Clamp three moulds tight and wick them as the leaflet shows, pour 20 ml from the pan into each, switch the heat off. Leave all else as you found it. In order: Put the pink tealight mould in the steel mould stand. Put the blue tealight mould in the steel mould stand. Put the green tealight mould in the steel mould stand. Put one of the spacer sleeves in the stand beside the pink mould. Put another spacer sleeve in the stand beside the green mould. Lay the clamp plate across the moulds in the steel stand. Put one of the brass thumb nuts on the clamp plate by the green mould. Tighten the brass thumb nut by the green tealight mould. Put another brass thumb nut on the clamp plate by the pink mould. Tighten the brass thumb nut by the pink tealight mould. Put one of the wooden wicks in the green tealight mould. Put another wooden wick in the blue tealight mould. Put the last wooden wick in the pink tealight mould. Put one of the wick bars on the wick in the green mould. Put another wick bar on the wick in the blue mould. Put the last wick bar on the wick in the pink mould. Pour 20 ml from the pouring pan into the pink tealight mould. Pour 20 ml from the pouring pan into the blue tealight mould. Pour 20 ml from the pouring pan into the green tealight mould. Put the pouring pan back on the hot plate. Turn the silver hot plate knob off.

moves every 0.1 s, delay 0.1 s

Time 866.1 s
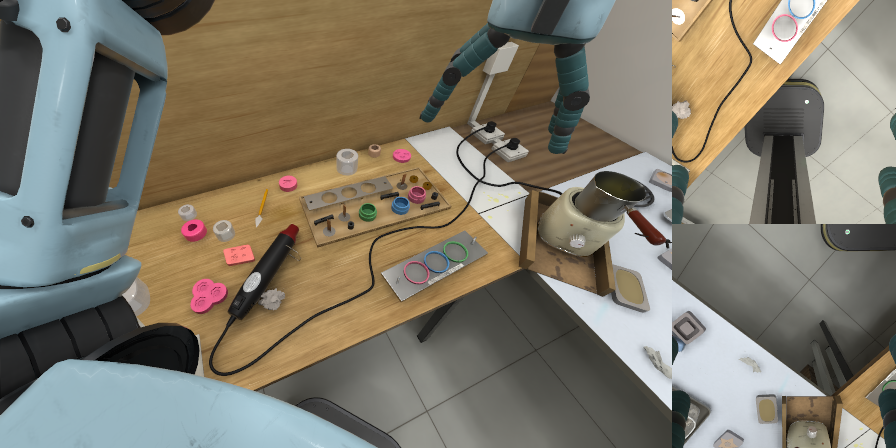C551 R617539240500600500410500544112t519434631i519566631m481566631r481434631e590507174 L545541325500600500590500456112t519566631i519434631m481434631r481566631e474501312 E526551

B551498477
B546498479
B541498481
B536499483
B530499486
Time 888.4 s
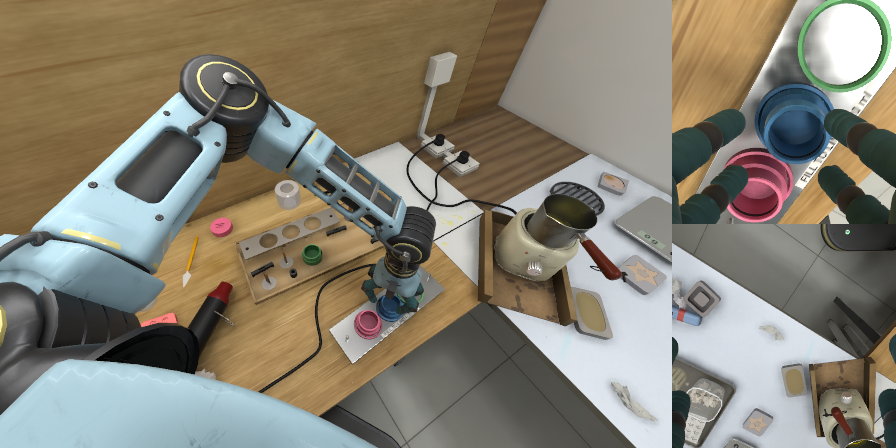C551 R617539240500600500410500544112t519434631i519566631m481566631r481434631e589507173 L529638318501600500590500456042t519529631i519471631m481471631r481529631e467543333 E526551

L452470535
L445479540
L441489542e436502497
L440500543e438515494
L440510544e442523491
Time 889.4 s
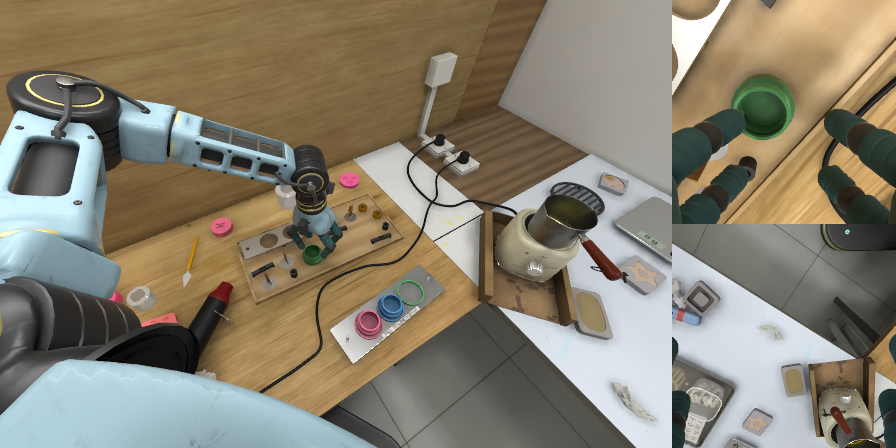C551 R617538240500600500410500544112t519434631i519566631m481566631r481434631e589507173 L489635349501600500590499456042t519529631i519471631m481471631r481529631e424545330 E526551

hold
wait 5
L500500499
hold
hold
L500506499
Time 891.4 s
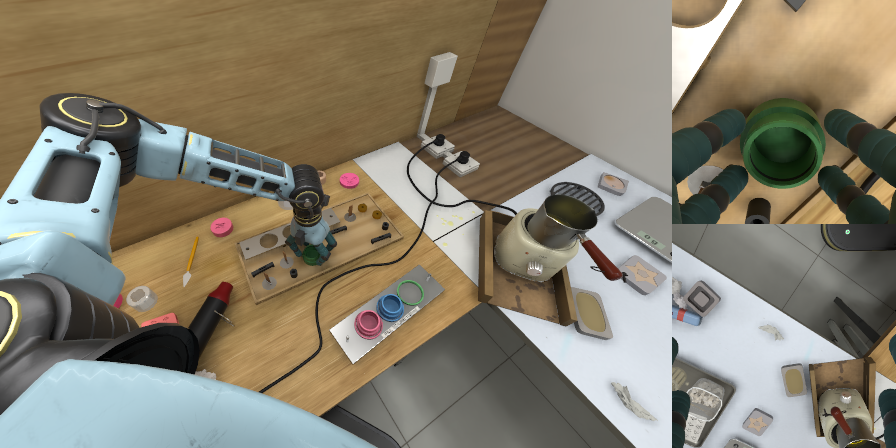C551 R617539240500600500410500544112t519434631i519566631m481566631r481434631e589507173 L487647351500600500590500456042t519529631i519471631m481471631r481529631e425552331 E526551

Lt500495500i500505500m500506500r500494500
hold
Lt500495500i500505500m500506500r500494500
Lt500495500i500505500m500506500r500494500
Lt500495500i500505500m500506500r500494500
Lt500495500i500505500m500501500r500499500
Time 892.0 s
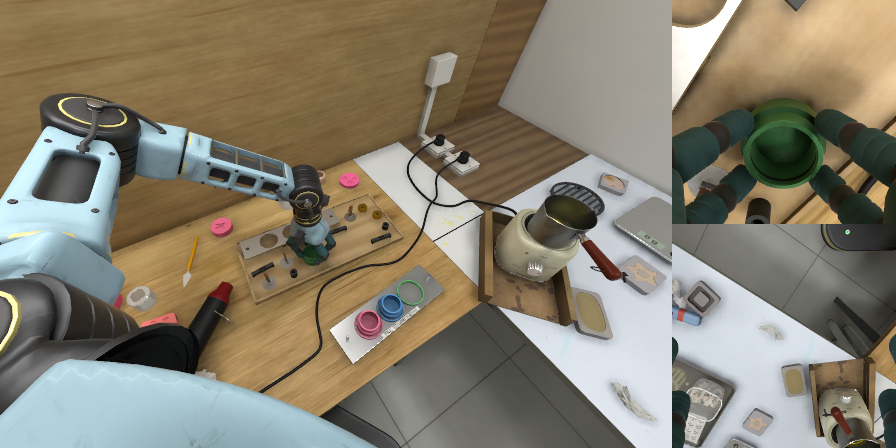C551 R617539240500600500410500544112t519434631i519566631m481566631r481434631e589507173 L487647351500600500590500456030t519523631i519477631m481477632r481522632e425552330 E526551

Lt499499500i500503499m500504499r500496499
Lt499496499i500508498m500510497r500490497
Lt500495498i500510497m500512496r500488496
hold
Lt500495498m500510497r500490497
hold
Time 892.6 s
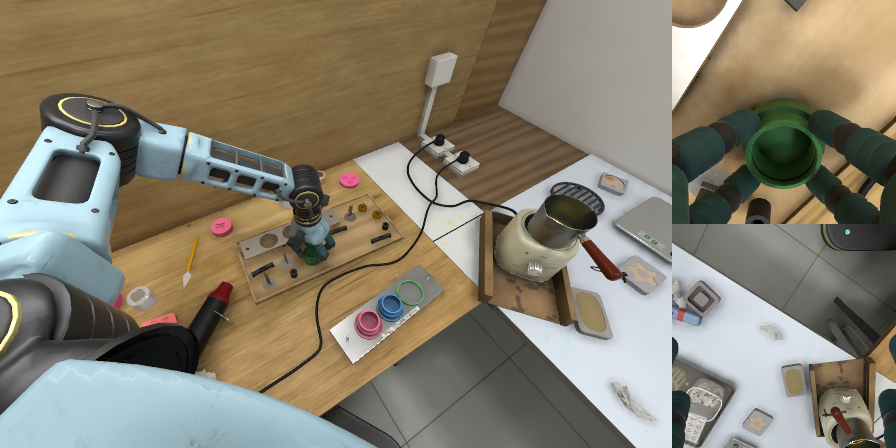C551 R617539240500600500410500544112t519434631i519566631m481566631r481434631e589507173 L487647351500600500590500456025t519521631i519479631m481479631r481520631e425552330 E526551

hold
L500497499
L500493499
L500485499
L501476499
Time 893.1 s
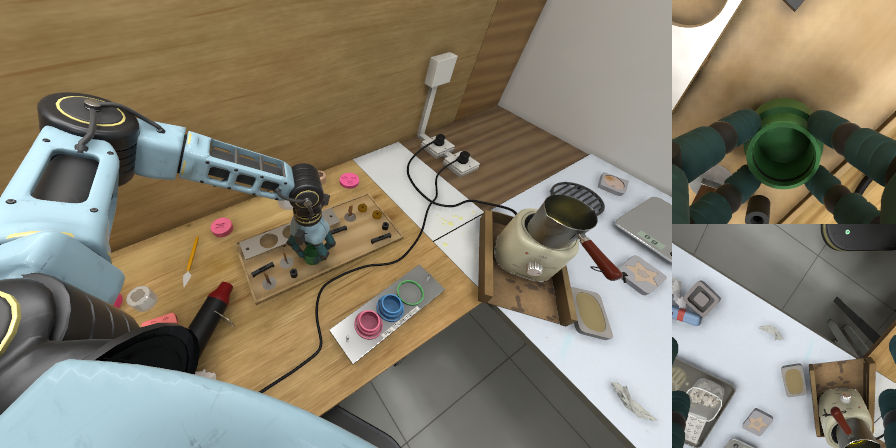C551 R617539240500600500410500544112t519434631i519566631m481566631r481434631e589507173 L487645351500600500590500456024t519520630i519480631m481479631r481520631e424551330 E526551

L507466496
L517459492
L531458485t500494498i500510496m500511496r500489496e515481505
L544461480i500511496m500513496r500487496
L556470475t500493498i500512496
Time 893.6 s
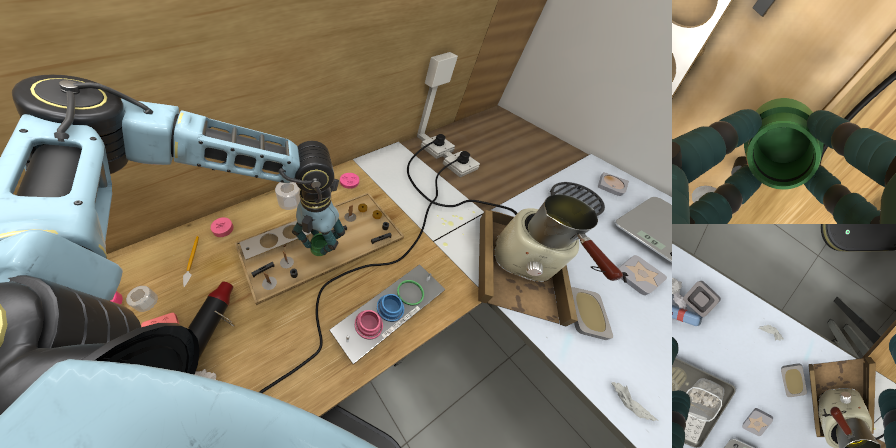C551 R617538240500600500410500544112t519434631i519566631m481566631r481434631e589507173 L497629347500600501590500456023t519520630i519480630m481480631r481519631e427544331 E526551

L563479472i500511496
L567489470
L569498468
L568507468
L566514469e569509496
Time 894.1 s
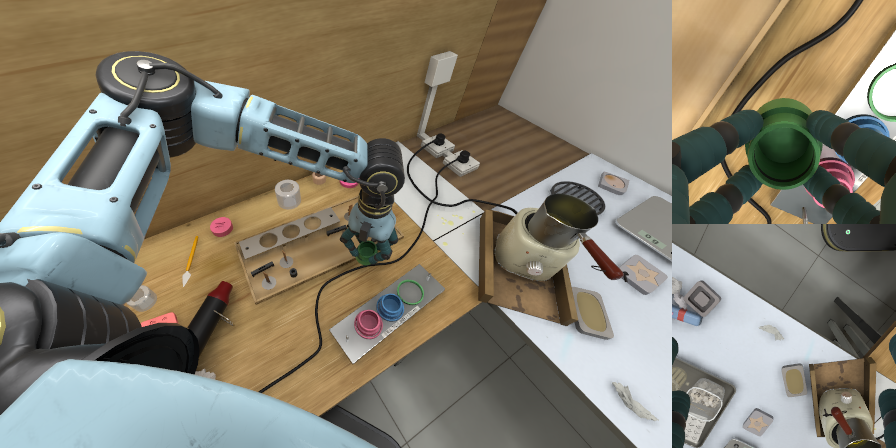C551 R617538240500600500410500544112t519434631i519566631m481566631r481434631e589507173 L525624334499600500590501456023t519520630i519481630m481480631r481519631e453543335 E526551

L559523473e562515492
L549529478
L535532484
L521530490
L510524495
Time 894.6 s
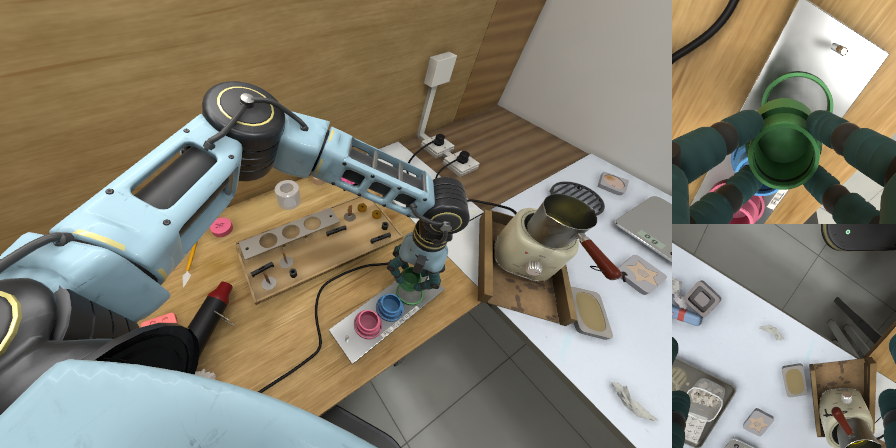C551 R617539240500600500410500544112t519434631i519566631m481566631r481434631e588507173 L544635326499600500590501456022t519520630i519481630m481480631r481519631e472550332 E526551

L503517498
L500510500
Lt500495499i499508498m499510497r499490497
L499501500t500496499i499506498m499508497r499492497
Lr499492497
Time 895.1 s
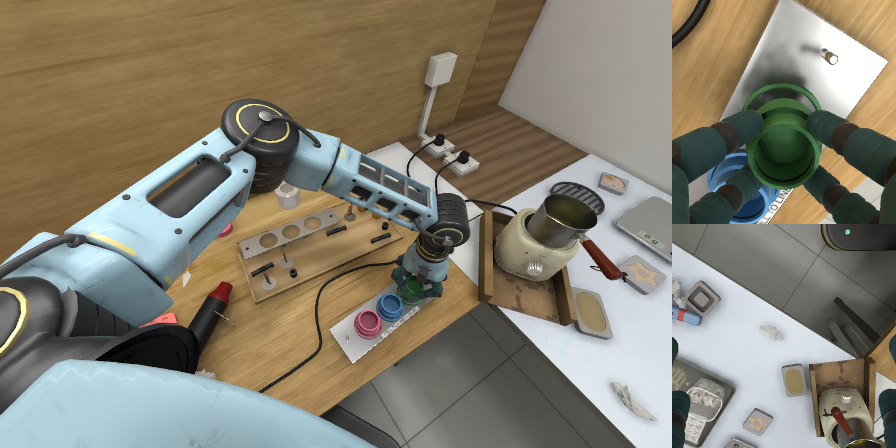C551 R617539240500600500410500544112t519434631i519566631m481566631r481434631e589507173 L546641325500600500590500456023t519520630i519481630m481480631r481519631e476554330 E526551

Lt500496499i499506498
Li499506498m499508498r499491497
hold
hold
L498499500
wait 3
L498502500
L498504500
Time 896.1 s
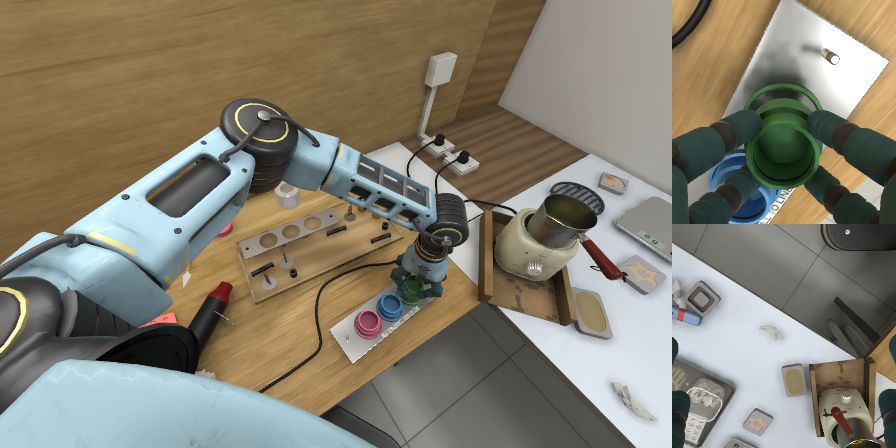C551 R617539240500600500410500544112t519434631i519566631m481566631r481434631e589507173 L545641325500600500590500456024t519520630i519480630m481479631r481519631e475554330 E526551

L498506500
L498507499
L498509499
L498509499
L499508500
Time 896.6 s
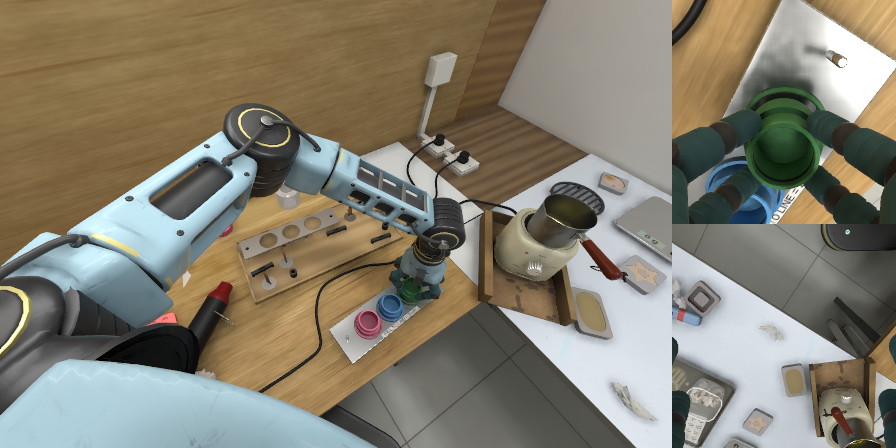C551 R617539240500600500410500544112t519434631i519566631m481566631r481434631e589507173 L545644325500600500590500456024t519520630i519480630m481479631r481519631e476556330 E526551

L499506500i499507498m499509497r499492497
L499504500
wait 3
Lt500497499i499505499m499507498r499493498
Lt500499500i500502500m500502500r500498500
Lt500501500i500499500m500499500r500501500
Lt500503500i500497500m500497500r500503500
Lt500505500i500495500m500495500r500505500
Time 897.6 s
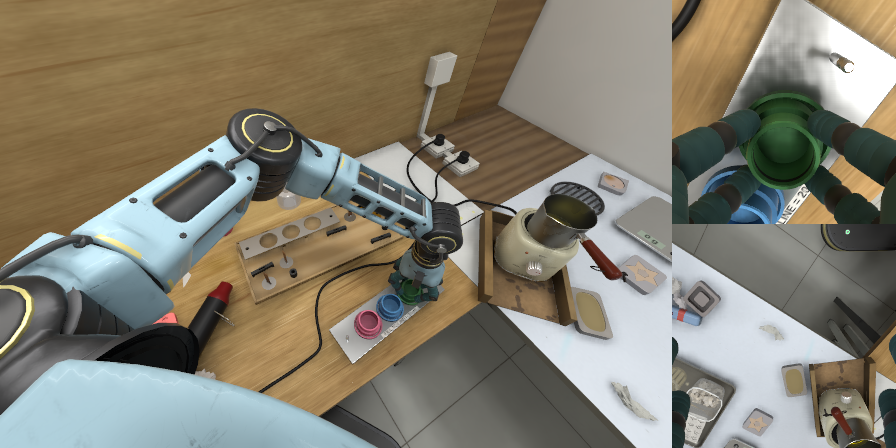C551 R617539240500600500410500544112t519434631i519566631m481566631r481434631e589507173 L545646325500600500590500456026t519521631i519479631m481478631r481521631e476557330 E526551

Lt500508500i500492500m500493500r500509500
Li500494500r500507500
Lt500503500
L499499499
L499498499
L499495499
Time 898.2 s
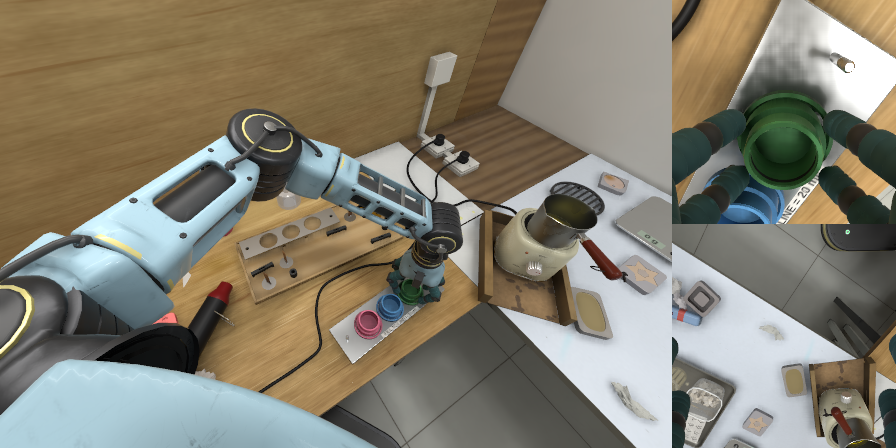C551 R617539240500600500410500544112t519434631i519566631m481566631r481434631e589507173 L545646325500600500590500456041t519529631i519471631m481471631r481529631e476557330 E526551

L499489500
L499483500
L499481500
L498482499
hold
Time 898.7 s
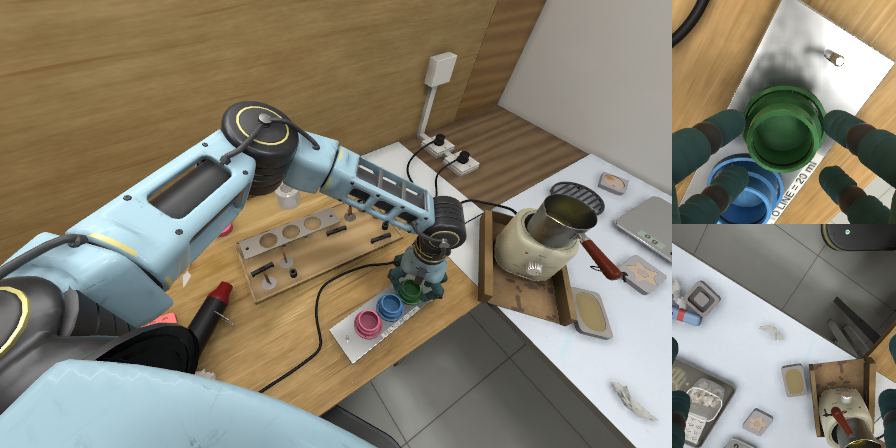C551 R617539240500600500410500544112t519434631i519566631m481566631r481434631e589507173 L545642325500600500590500456041t519529631i519471631m481471631r481529631e475555330 E526551

L499494500
hold
hold
hold
L495496499500499500500t500496500i500504500m500505500r500495500
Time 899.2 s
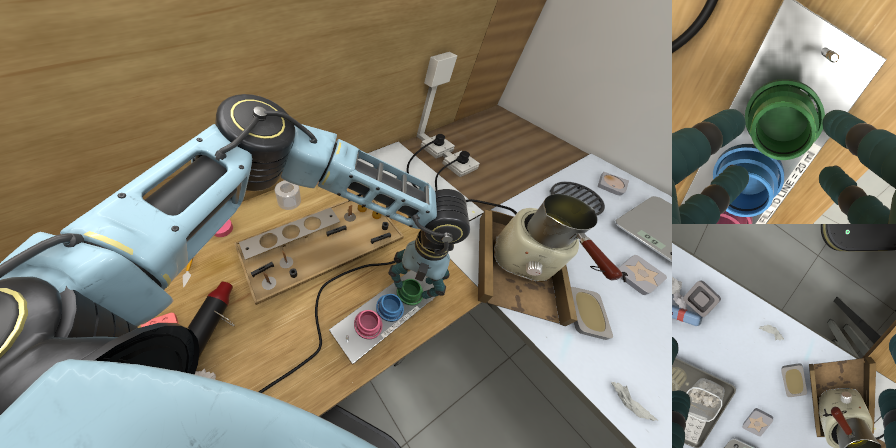C551 R617539240500600500410500544112t519434631i519566631m481566631r481434631e589507173 L545639325500600500590500456041t519529631i519471631m481471631r481529631e475553331 E526551

L490491500499497501500
L479484502498492501500t500496500i500505500m500505500r500495500
L467479504497488501500t500496500i500504500m500505500r500495500
L453476507496483501500t500499500i500502500m500502500r500498500
L442477508495478501500t500496499i500507498m500507498r500493498
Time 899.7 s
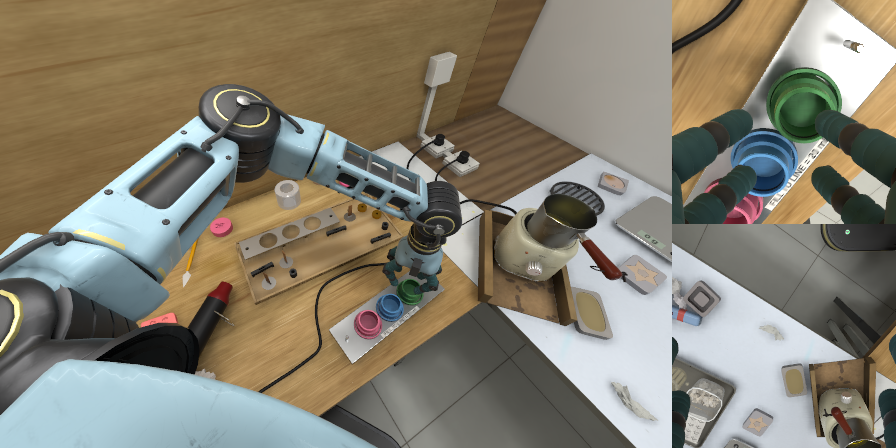C551 R617539240500600500410500544112t519434631i519566631m481566631r481434631e589507173 L537633326500600498594500466031t519523631i519476631m481477631r481523631e464549334 E526551

L434482509494475501500t500499500i500502500m500502500r500498500e434486505
L429489509493473502500t500496500i500506499m500507499r500493499e432488499
L427495509492473501500t500500501i500500501m500501500r500499500e429496493
L427501509492472501500t500496500i500506499m500506499r500494499e426500486
L427507509492473500500t500501501i500497501m500496501r500504501
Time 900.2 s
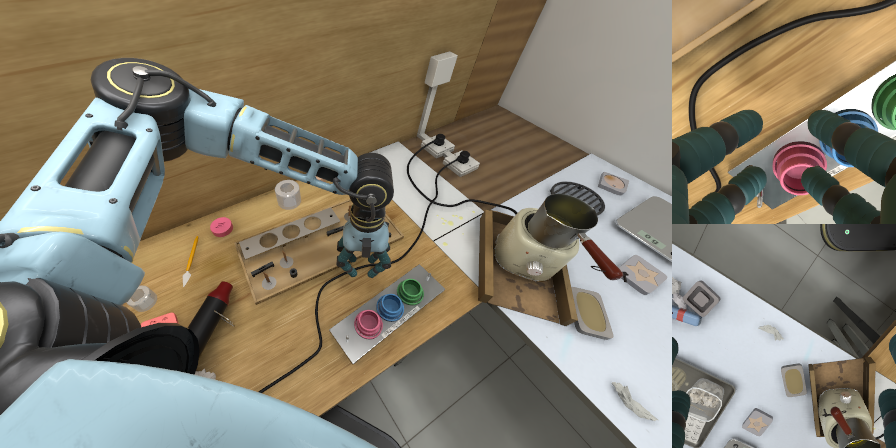C551 R617538240500600500410500544112t519434631i519566631m481566631r481434631e589507173 L513627330501600490600499498023t519520631i519481630m481482630r481518630e441544334 E526551

L429513508493474500500i500497501r500504501
L436518507494476500500
L445520506495479500500
L459518504496484500500
L472513503497490500500
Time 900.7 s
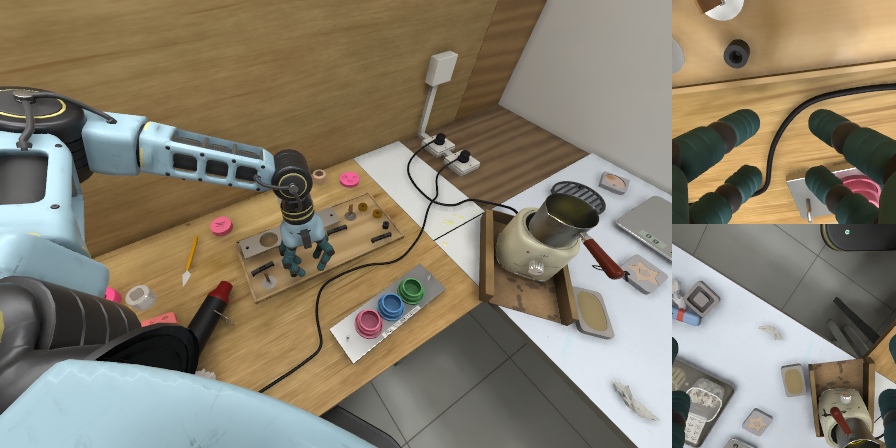C551 R617537240500600500410500544112t519434631i519566631m481566631r481434631e589507173 L485632334508598482594499535026t519521631i519479631m481479631r481521631e413548324 E526551

L485507502499495500500
hold
L497501500500499500500
L499500499
hold
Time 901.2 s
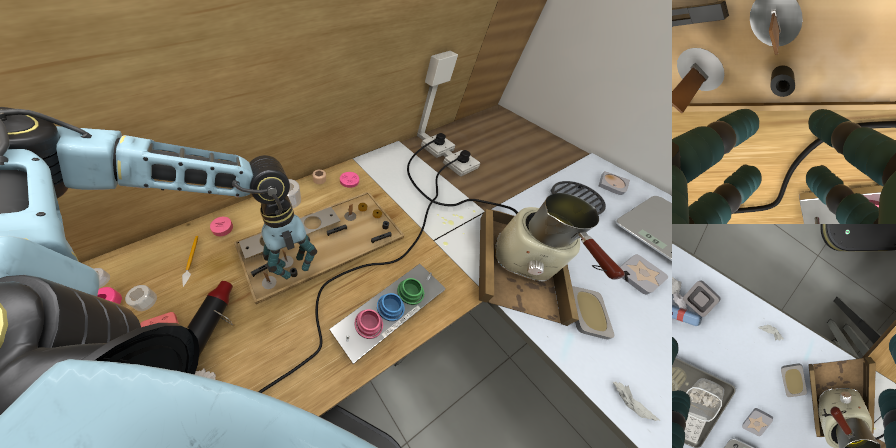C551 R617538240500600500410500544112t519434631i519566631m481566631r481434631e589506173 L478636335510598481590500543026t519521631i519479631m481479631r481521631e407550320 E526551

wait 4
L501500499
hold
hold
hold
L499504499
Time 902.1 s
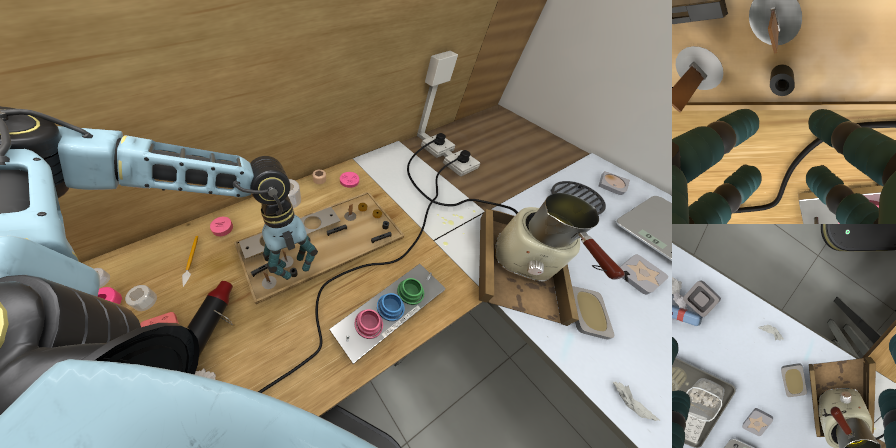C551 R617538240500600500410500544112t519434631i519566631m481566631r481434631e589506173 L478636335510598481590500543026t519521631i519479631m481479631r481521631e408550321 E526551

L498509499
L498518499
L498524499
L499526499
L499523499
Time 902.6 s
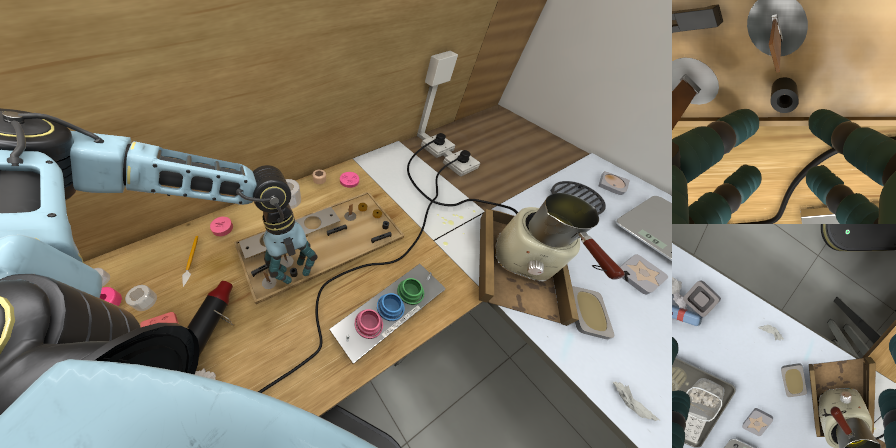C551 R617538240500600500410500544112t519434631i519566631m481566631r481434631e589506173 L478642335510598480590500543026t519521631i519479631m481479631r481521631e409551322 E526551

L500516500501500500500
L500510499
hold
hold
hold
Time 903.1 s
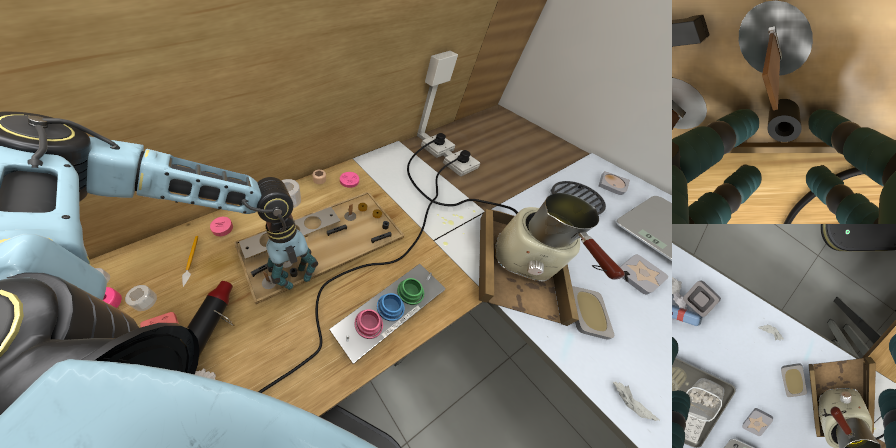C551 R617538240500600500410500544112t519434631i519566631m481566631r481434631e589506173 L478648335510598481590500543026t519521631i519479631m481479631r481521631e411553323 E526551

hold
Lt500494500i500505500m500505500r500495500
hold
Lt500494500i500505500m500505500r500495500
Lt500498500i500501500m500501500r500499500
Lt500495498i500507498m500506498r500494498
Lt500492497i500512496m500511496r500489496
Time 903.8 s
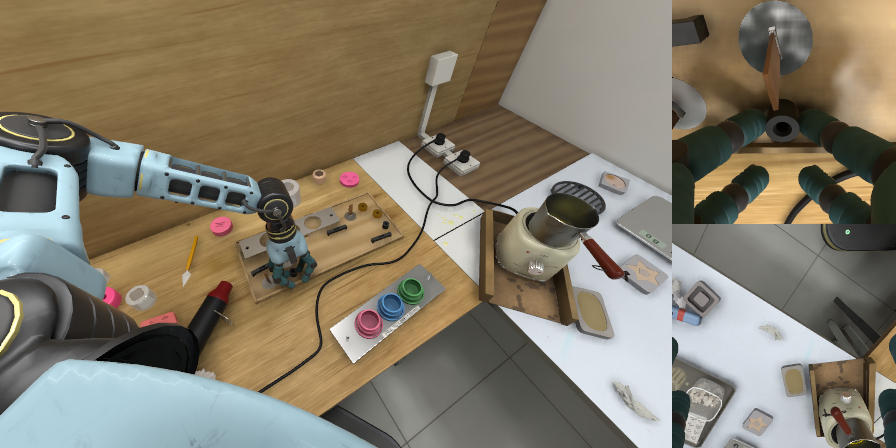C551 R617538240500600500410500544112t519434631i519566631m481566631r481434631e589506173 L478648335510598481590500543016t519515632i519483631m481483631r481517631e411553323 E526551

Lt500491496i500514495m500513495r500487495
Lr500491497
Lt500493498i500511496m500504499r500496499
Lt500494498i500510496m500500501r500500501
Lt500495499i500508497m500499501r500501501
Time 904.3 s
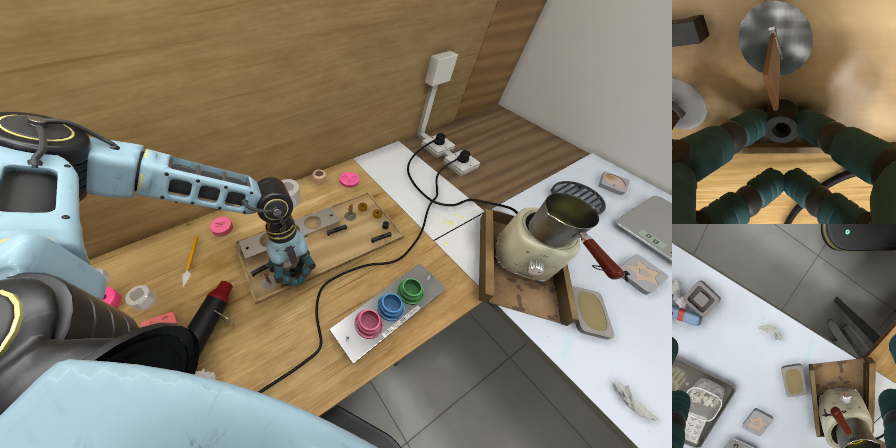C551 R617538240500600500410500544112t519434631i519566631m481566631r481434631e589506173 L478648335510598481590500543012t519513630i519485631m481493627r481507628e411553323 E526551

Lt500496499i500507498m500498501r500502501
Lt500498499i500504498m500496501r500504501
L499497500t500498499i500503499m500495501r500505501
L499494500m500495501r500505501
L500485499m500498501r500503501
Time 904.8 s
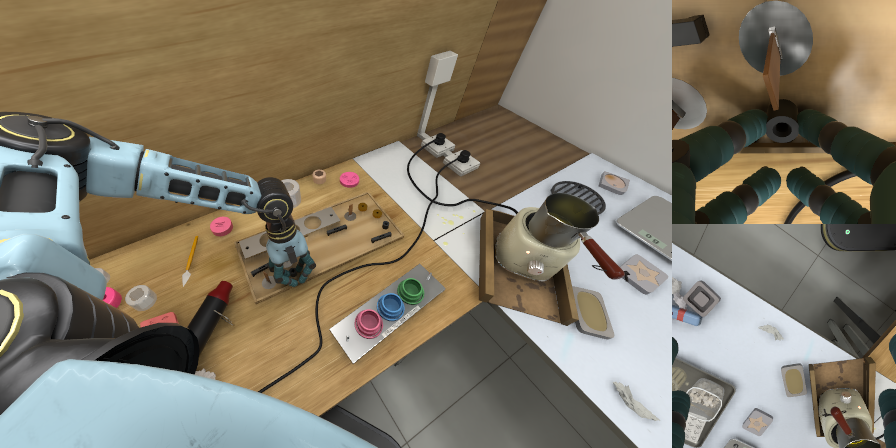C551 R617538240500600500410500544112t519434631i519566631m481566631r481434631e589506173 L478648335510598481590500543013t519514631i519484631m481490629r481510629e411553323 E526551

L502476497500501500500t500495498i500508497m500503499r500497499
L508466490500504500500t500493498i500511496m500507498r500493498
L515460482500507501500
L525460469500512501500
L534465459499516501500t500495498i500509497m500500499r500501500
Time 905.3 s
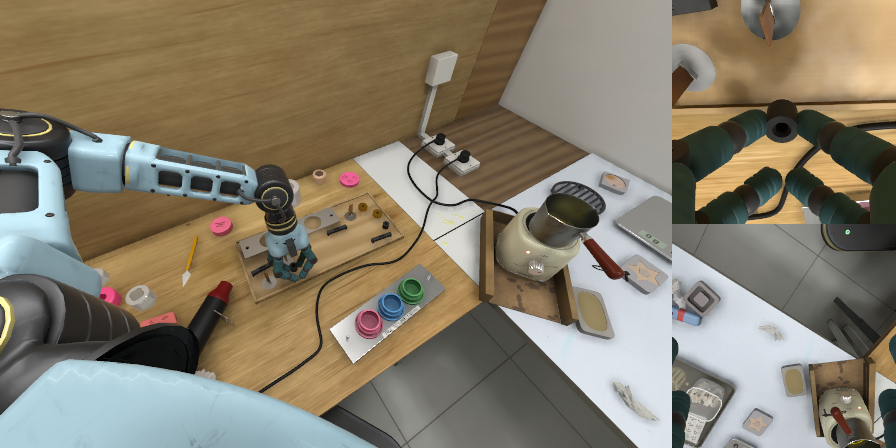C551 R617538240500600500410500544112t519434631i519566631m481566631r481434631e589506173 L480637332509598481592499540012t519513631i519485631m481492628r481508628e409551322 E526551

L540476449499520500500t500497499i500506498m500497501r500503501
L543488443499522500500t500498499i500505498m500496501r500504501
L542502440499523500500i500504499m500496502r500504502
L540513441499522500500i500503499m500496501r500504501
L534521447499519499500i500505498m500499500r500501500
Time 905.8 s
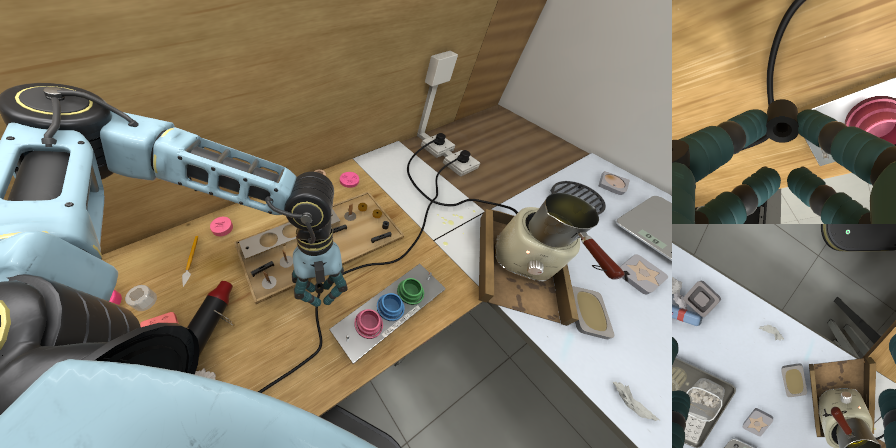C551 R617538240500600500410500544112t519434631i519566631m481566631r481434631e589506173 L496628312502598480599501513013t519514631i519484631m481490629r481510629e423548330 E526551

L527524456499515499500t500496499i500506498m500501500r500499499
L517521470499510499500t500495499i500508498m500504499r500496499
L509516481499506499500t500494498i500510497m500505498r500495498
L504509491500503499500r500496499
Lt500496499i500507498m500500501r500499500
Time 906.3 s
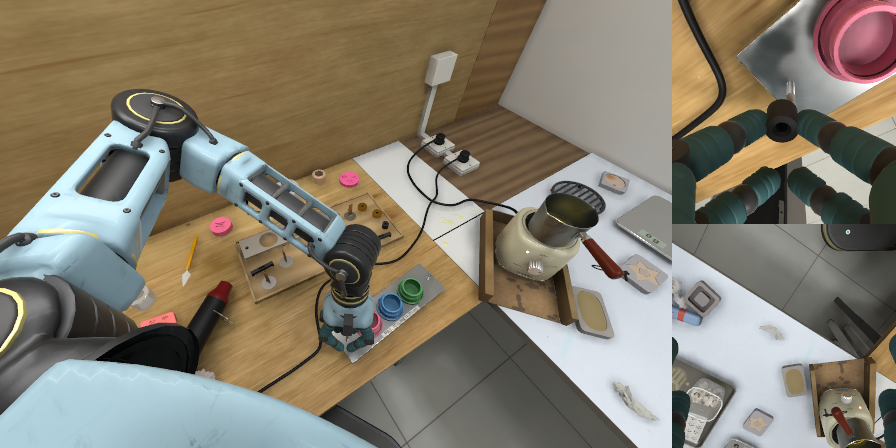C551 R617538240500600500410500544112t519434631i519566631m481566631r481434631e589506173 L506637295497598479600501492012t519513631i519484631m481491629r481509629e443553335 E526551

Lt500497499i500505498m500497501r500503501
Lt500498500i500504499m500496502r500504502
L499500499t500498499i500503499m500496501r500505501
Lt500499499m500496501r500504501
Li500503499
